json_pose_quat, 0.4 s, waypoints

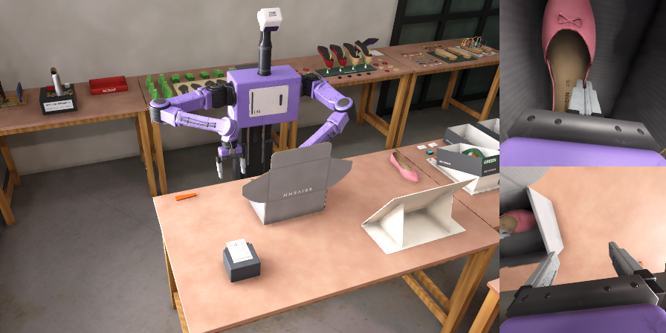R 417 -267 213, 18 1 -98, 6 -100 0, 94. L 472 12 59, -1 0 -100, -100 -3 1, 4. Base. Camera 1867 -648 1255, -79 25 -56, 30 95 1
{"right": {"position": [0.417, -0.267, 0.213], "rotation": [0.003, -0.995, -0.029, -0.090], "gripper": 0.094}, "left": {"position": [0.472, 0.012, 0.059], "rotation": [0.002, 0.719, -0.695, -0.004], "gripper": 0.004}, "base": [0.000, 0.000, 0.000]}

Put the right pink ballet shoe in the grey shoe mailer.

{"right": {"position": [0.417, -0.267, 0.212]}, "left": {"position": [0.473, 0.013, 0.029], "rotation": [0.001, 0.719, -0.695, -0.001], "gripper": 0.000}}
